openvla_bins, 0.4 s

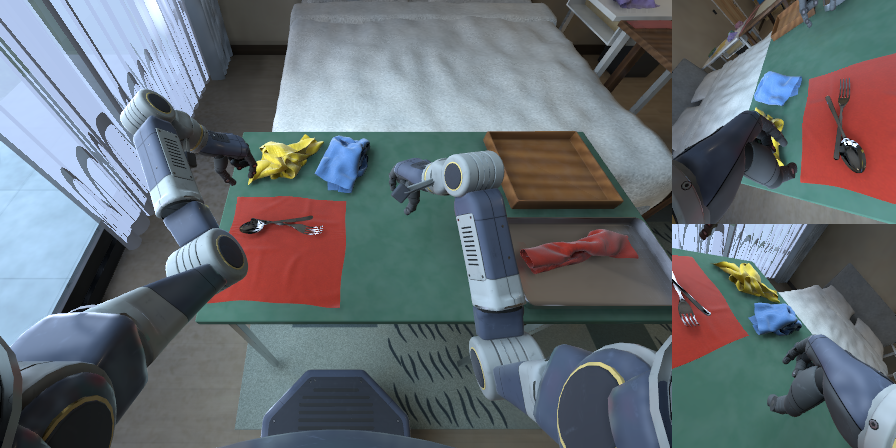R 149 -60 692, -3 51 86, -37 -81 46, 35, tips 15 13 125, 15 82 126, 6 43 74, -10 40 66, -21 39 59. L -231 -114 735, -1 56 83, -87 41 -28, 17, tips 15 -25 124, 15 -69 125, 6 -44 75, -10 -40 66, -22 -39 59. Base. Head 0 57. Camera 1452, 0 -56 -83

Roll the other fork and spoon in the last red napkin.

99 120 139 125 104 87 62 128 129 128 128 122 128 128 128 128 128 128 128 128 128 128 126 131 135 128 133 135 45 128 128 128 128 128 128 128 128 128 128 128 128 128 128 128 128 128 128 128 128
